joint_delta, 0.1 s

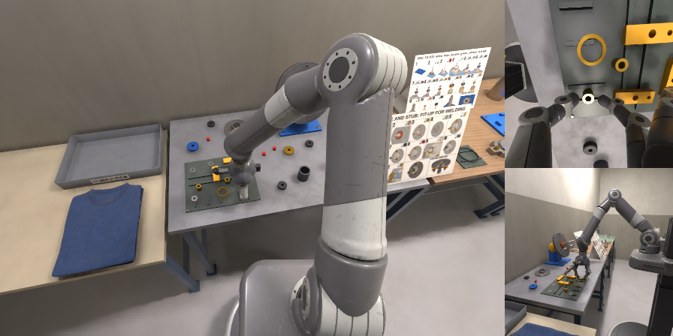R joints 7 42 37 119 141 -38 -110, 495 193 903, 5 1 -100, 100 8 5, 33, tips 0 -29 176, 30 124 158, 0 27 178, -30 125 157. Torso joints 834. Base. Head 0 54. Camera 14 157 1694, 59 0 -81, 0 -100 0

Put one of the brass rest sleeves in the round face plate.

R491509489499483512509501t500500500i500501499m500500500r500500500 B500500500
